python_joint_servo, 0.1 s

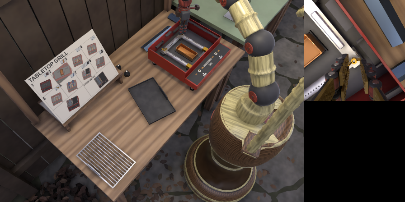R joints 37 35 26 68 0 51 -77, 591 -417 925, 0 0 -100, 65 -76 0, 22. Torso joints 247. Base. Camera 184 794 2218, 23 -44 -87, -89 -45 0
arm.servo_j([0.640, 0.612, 0.452, 1.186, -0.002, 0.884, -1.352])
arm.gripper.move(0.022)
torso.move(0.247)
base.move(0.000, 0.000, 0.000)

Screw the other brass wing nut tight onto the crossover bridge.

arm.servo_j([0.641, 0.611, 0.453, 1.187, 0.000, 0.883, -1.869])
